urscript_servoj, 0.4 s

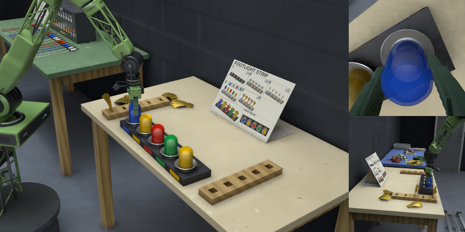R joints -1 28 118 0 34 155, 719 13 94, 0 0 -100, -45 89 0, 56. Torso joints 547. Base. Camera 1223 -1721 959, -16 88 -44, 98 18 0
servoj([-0.0210, 0.4898, 2.0667, -0.0087, 0.5847, 2.7071])
rq_move(117)
set_torso([0.547])
set_base([0.000, 0.000, 0.0000])

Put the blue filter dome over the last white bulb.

servoj([-0.0209, 0.5067, 2.0796, -0.0091, 0.5541, 2.7074])
rq_move(123)
